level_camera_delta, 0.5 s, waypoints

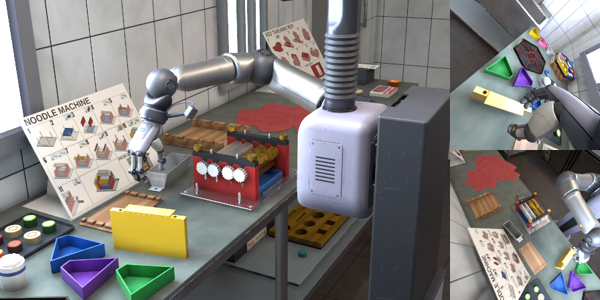R -182 526 1282, 16 98 16, -69 22 -69, 40, tips 12 13 104, 20 65 105, 6 66 105, -9 34 55. Base. Camera 714, -1 35 94, 100 3 0

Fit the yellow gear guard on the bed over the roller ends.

R487530473504447498499t500500500i500500500m500500500r500500500 B500500500
